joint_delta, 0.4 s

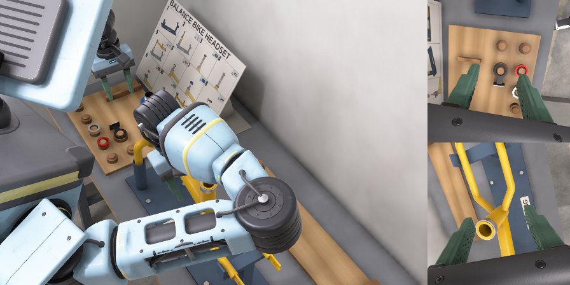R joints 135 45 -97 133 -85 101 16, 381 -219 335, 18 -27 -95, -92 31 -26, 65. L joints 106 46 -82 94 -88 82 -65, 538 220 228, 1 -22 -98, -93 36 -9, 49. Torso joints 426. Base. Camera -160 -758 1276, 51 46 -73, 68 -73 2

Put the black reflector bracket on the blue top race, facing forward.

L394516493439485386542497 B500500500
